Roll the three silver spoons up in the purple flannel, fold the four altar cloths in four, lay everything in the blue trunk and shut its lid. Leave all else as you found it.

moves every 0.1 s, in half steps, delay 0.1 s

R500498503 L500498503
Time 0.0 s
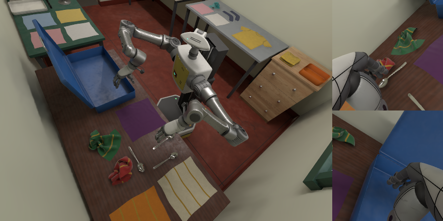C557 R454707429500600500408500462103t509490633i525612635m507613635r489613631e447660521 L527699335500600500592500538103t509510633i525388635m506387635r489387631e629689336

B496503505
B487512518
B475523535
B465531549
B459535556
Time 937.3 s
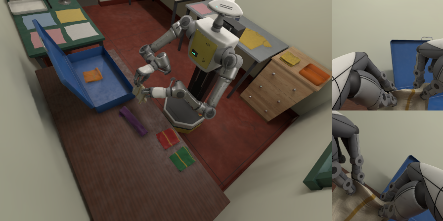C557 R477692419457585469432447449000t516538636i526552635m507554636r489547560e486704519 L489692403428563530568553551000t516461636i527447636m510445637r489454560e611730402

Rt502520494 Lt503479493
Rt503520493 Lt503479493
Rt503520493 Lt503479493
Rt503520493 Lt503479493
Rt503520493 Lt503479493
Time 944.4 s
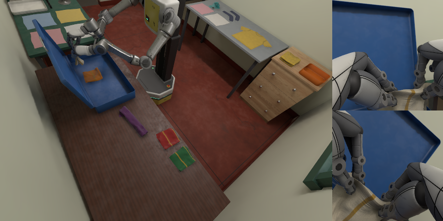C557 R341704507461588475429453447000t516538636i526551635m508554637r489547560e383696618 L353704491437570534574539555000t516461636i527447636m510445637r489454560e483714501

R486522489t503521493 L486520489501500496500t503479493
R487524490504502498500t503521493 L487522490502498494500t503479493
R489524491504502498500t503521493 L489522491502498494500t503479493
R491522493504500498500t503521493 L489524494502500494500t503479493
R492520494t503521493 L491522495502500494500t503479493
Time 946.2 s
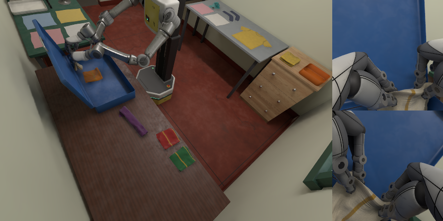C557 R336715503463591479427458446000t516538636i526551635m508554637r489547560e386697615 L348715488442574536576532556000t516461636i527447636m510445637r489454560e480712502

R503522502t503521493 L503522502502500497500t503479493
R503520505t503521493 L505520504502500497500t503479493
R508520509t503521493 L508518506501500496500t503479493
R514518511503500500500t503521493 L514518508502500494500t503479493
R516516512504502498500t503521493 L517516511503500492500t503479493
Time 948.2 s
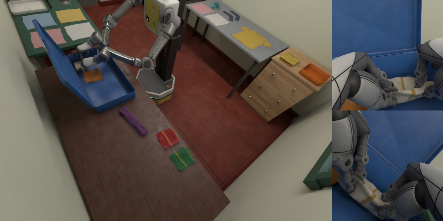C557 R349736513469594486424467444000t516538636i526551635m508554637r489547560e390708623 L361736497456580540579515559000t516461636i527447636m510445637r489454560e489722507

R517514514502500497500t503521493 L517512514502500494500t503479493
R517514514502500497500t503521493 L517514514499502494500t503479493
R517514514502500497500t503521493 L519514515499500494500t503479493e510504497
R517512514502500497500t503521493 L519512515501500496500t503479493
R514508511t503521493 L515506510501500496500t503479493
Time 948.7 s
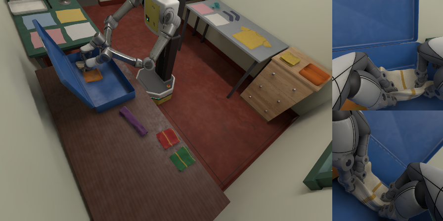C557 R354740516471595488423470443000t516538636i526551635m508554637r489547560e392711625 L365740501460582540580510560000t516461636i527447636m510445637r489454560e492724508

R508502506t503521493 L508502503t503479493
Rt503521493 Lt503479493
Rt503521493 Lt503479493
Rt503521493 L502498501t503479493
R502498501t503521493 Lt503479493
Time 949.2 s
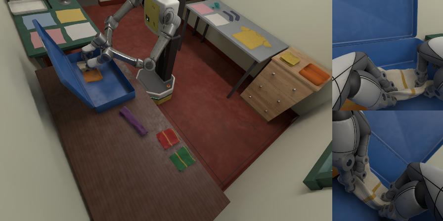C557 R355741517472595488423470443000t516538636i526551635m508554637r489547560e392712626 L366741502461583540580509560000t516461636i527447636m510445637r489454560e492724508

Rt503521493 Lt503479493
Rt503521493 Lt503479493
Rt503521493 Lt503479493
Rt503521493 Lt503479493
Rt503521493 Lt503479493
Rt503521493 Lt503479493
Rt503520494 Lt503479494m496510495
Rt502516495i498498499m499495497r500499503 L503498502t502484495i498504498m497506496r500501503
R503498502t502511497i499501500m499498498r500499505 Lt502489497i498502499m498503497r500501506
Rt501504498i500507500m499505498r500497509 L503498502t501496498i500493501m500497498r500502510
R505498504t501508498i500504500m499501499r500499506 L503496502t501492498i500498500m499501498r500502508
R505498504500500497500t501504498i500507499m499504499r500499505 L505496504t501495498i500492501m499498499
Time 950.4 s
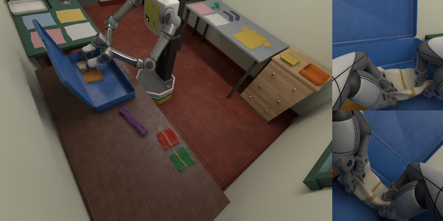C557 R355741517472595488423470443000t517540635i526556636m507557635r489544567e392712626 L367741502461583540580509560001t517461636i526445636m507443636r489456568e492724508

Rt501503499r500499503 Lt501494498i500493500m499500499
R503496502t500498499i499507499m500506499 L503498502t501497498i500487499m500496499
R505496504t500498499i499503500m500504500 L503498502t501496498i501490498m500499499
R505496504501500498500t499494500i500503501m500505501 L505498504501500498500t500501499m500496500
R505498504m500502501 L506498505t499505500i500501500
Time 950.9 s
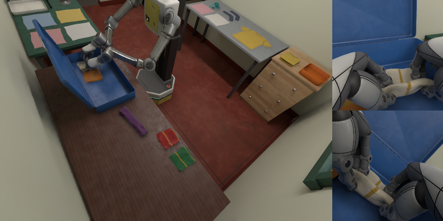C557 R356741518473596488423472443007t517541634i525564635m506563635r489543571e392712627 L367741502461583540580509560003t518456633i526433635m506440635r489457571e493725508

R506498502502500497500t499493500i500504500m500505500 L506498502501500498500t498509501i499501500m500494500
R505498504t499497501i500501500m500502500 L506498502i499502500m500496500
R505496504502500497500t499495500i500504500m500504500 L506496505501502498500t499507500i500497500m500494500
R506498505t500498500i500502500m500502500 L507496508502502497500t499503500i500499500m500498500
R508496506502500497500t499495500i500505500m500505500 L507496508t499505500i500495500m500496500
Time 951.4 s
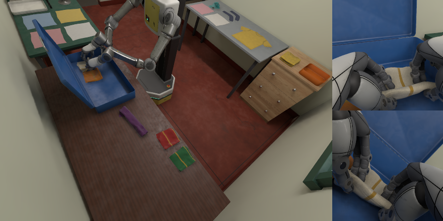C557 R357741519476597490422475443019t516533634i525568635m506569635r489543571e392712626 L369741503463583542580506559017t516466634i526432635m506432635r489457571e493725507

R508496506502500497500t499494500i500506500m500506500 L508498506502500497500t499507500i500493500m500494500
R511496509502500497500 L512498507504500495500
R514496511504500495500 L513496510505500494500
R516496512505500494500 L516496512503500492500
R517496514505500494500e494494501 L519494515505500491500
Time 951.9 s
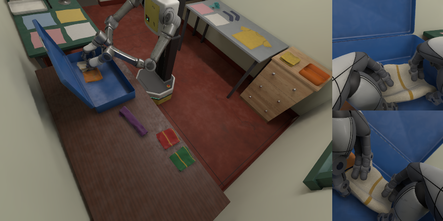C557 R360740521479598493421479442031t515527634i525574635m506575635r489543571e392712627 L371740505466583544580501559031t515473634i526425635m506426635r489457571e494725507

R519496515504500495500 L520496516505500491500
R519494515504500495500 L519496515505500491500
R519494515 L517494514
R519492512 L516492512501500496500
R517486514501500498500 L517486514
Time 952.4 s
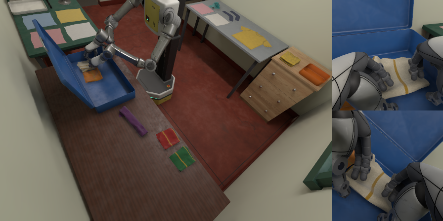C557 R364740524483598496421484441032t515527634i525574635m506575635r489543571e392712629 L376740509471584547580494560032t515473634i526425635m506426635r489457571e495725507

R516478512500500497500i500501500 L516478512m500499500
R511470509497500498500 L511470509498502499500
R508464506497498498500t500498500i500502500m500502500 L508464506497502498500t500502500i500498500m500498500
R503458505494498498500 L505456504494500498500
R500452503492498497500 L502450501492500501500t500503500i500497500m500497500
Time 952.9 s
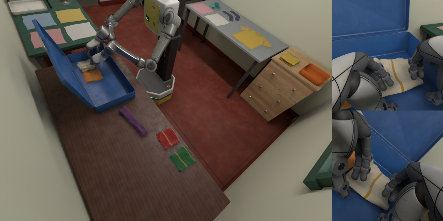C557 R367733526485599494421484441034t514526634i525576635m506576635r489543571e391712630 L379733511473585546580493559034t515474634i526424635m506424635r489457571e495724506

R500446503490498497500t500498500i500502500m500502500e485484503 L500444503489500504500
R500438503487498497500e483482505 L502438504488500506500t500502500i500498500m500498500
R502432504485498496500t500497500i500503500m500503500 L503430505487500507500t500502500i500498500m500498500
R502426504484496495500t500498500i500501500m500501500 L503424505485500509500t500503500i500498500m500498500
R501420506481496495500t499497500i500503500m500503500 L502420504484500510500i500498500m500498500
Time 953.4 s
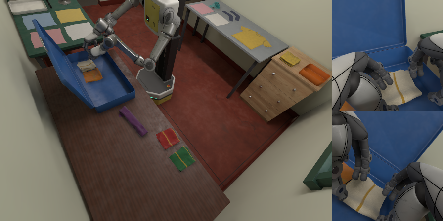C557 R367718526488598483421480442040t514523634i526579635m506579635r489543571e387708632 L379717511469588536580504560040t514477634i526421635m507421635r489457571e491720502

R499422504481496495500i500502500 L502422504483500509500
R500452503487498497500 L503452502489500507500
L503482502
R502498501
hold
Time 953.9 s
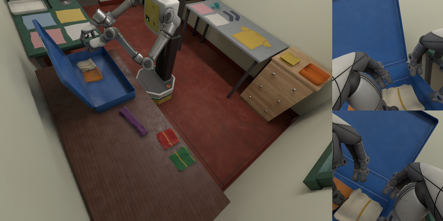C557 R367705527491596472422476442044t514521634i526581636m506582636r489543571e386707633 L379705511464589528579514559044t514479634i526419635m507419635r489457571e489717501

hold
B500503500
B499508500
B499513500
B498518500
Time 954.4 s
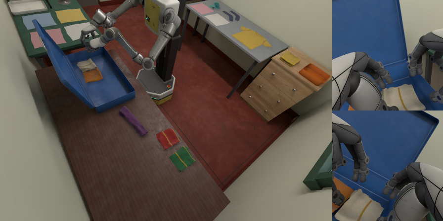C557 R369705525492595472422476442044t514521634i526581636m506582636r489543571e388707631 L381705509464589528580514559044t514479634i526419635m507419635r489457571e490717499

B498524500
B497529500
B497534501
B497538501
B497543501
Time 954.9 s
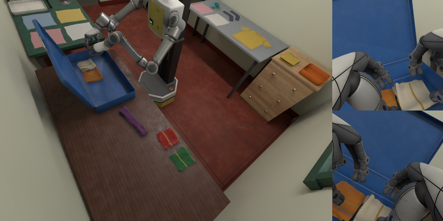C557 R379705513492595472422476442044t514521634i526581636m506582636r489543571e398707619 L391705497464589528579514559044t514479634i526419635m507419635r489457571e501717487

B496547500
B495552500
B495556501
B495559501
B494562501
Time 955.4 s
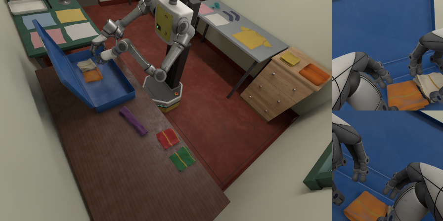C557 R398705491492595472422476442044t514521634i526581636m506582636r489543571e416707598 L410705476464589528579514559044t514479634i526419635m507419635r489457571e519717466

B494565501
B494568501
B494571501
B493573501
B493574501
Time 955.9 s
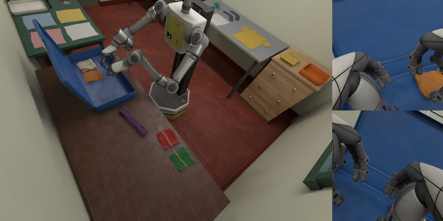C557 R422705464492596472422476442044t514521634i526581636m506582636r489543571e440707570 L434705448464589528579514560044t514479634i526419635m507419635r489457571e544717439

B493576501
L502498501 B493577501
B493577501
B494577501
R502498501 B494578501
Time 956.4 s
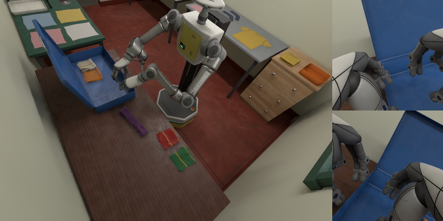C557 R449705433492596472423476441044t514521634i526581636m506582636r489543571e467707539 L461705417463589528579514560044t514479634i526419635m507419635r489457571e571717408

B493577501
B493576501
B493575501
B493574501
B494571501
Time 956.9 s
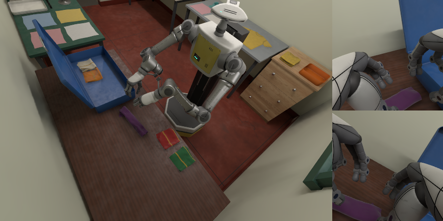C557 R476705402492596472423476441044t514521634i526581636m506582636r489543571e493707509 L488705387463589528579514560044t514479634i526419635m507419635r489457571e598717378

B494569501
B494566500
B494563500
B495560501
B495557501
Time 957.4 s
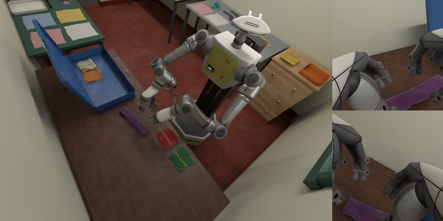C557 R499705377492596472423476441044t514521634i526581636m506582636r489543571e516707483 L511705361463589528578514560044t514479634i526419635m507419635r489457571e621717353

B496553501
B496548501
B496544500
B496540500
B497535500
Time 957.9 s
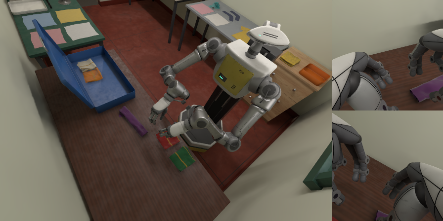C557 R516705358492596472423476441044t514521634i526581636m506582636r489543571e533707464 L528705342463589528578514561044t514479634i526419635m507419635r489457571e638717334

B497530501
B498525500
B498520500
B499515500
B499510501
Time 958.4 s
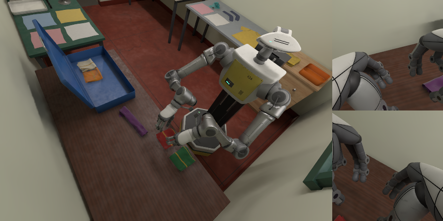C557 R525705348492596472423476441044t514521634i526581636m506582636r489543571e541707455 L537705333463589528578514561044t514479634i526419635m507419635r489457571e646717325

hold
hold
hold
hold
hold
